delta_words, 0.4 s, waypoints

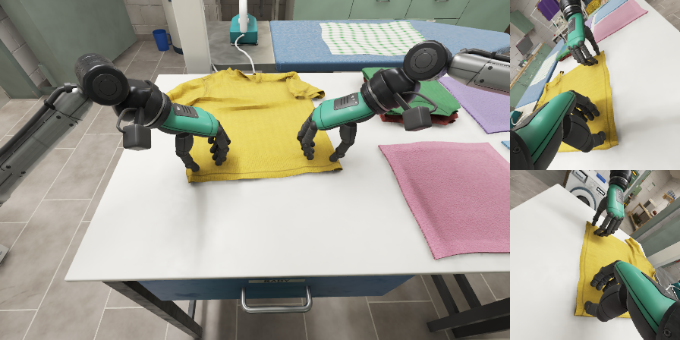R 137 358 343, 0 100 -1, -97 0 24, 30, tips 15 24 125, 21 69 125, 4 70 125, -13 70 121, -28 73 110. L -96 357 322, 0 100 0, -90 0 -44, 30, tips 15 -24 124, 21 -69 125, 4 -69 125, -13 -71 121, -28 -72 109. Base. Head 0 42. Camera 1281, 0 76 64, 100 0 0

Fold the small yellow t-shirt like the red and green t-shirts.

R down 9 open 1t500500500i500500500m500500500r500500500l500500500 L down 10t500501500i500500500m500500500r500500500l500500500 B500500500
